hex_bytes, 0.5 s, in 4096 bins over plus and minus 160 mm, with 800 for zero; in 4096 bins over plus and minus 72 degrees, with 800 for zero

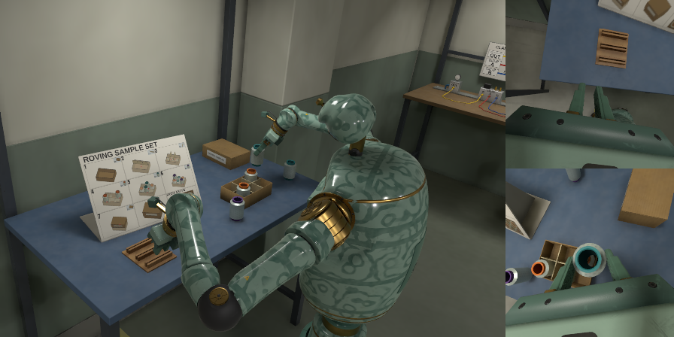R 92 756 1736, -55 82 14, 24 0 97, 55. L -189 769 1022, -34 87 36, 72 0 70, 18. Base. Camera 937, 4 44 90, 100 -9 0

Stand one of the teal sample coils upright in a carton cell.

74D35980F9067F967C95E800800800800800800D65800800800
